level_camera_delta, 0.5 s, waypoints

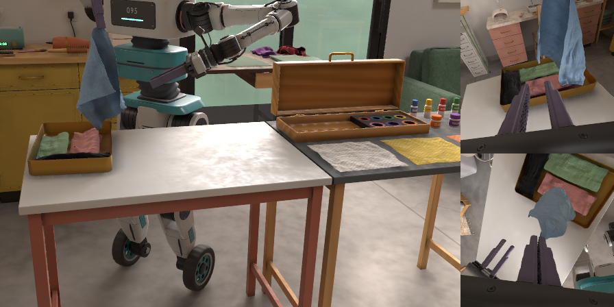R -403 212 1715, 21 95 -23, -45 30 84, 2. L -225 374 1640, -90 44 -7, -7 0 100, 27. Base. Camera 618, 1 35 94, 100 -3 0

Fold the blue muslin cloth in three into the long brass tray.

R500500500500499500498 L500500500 B500500500
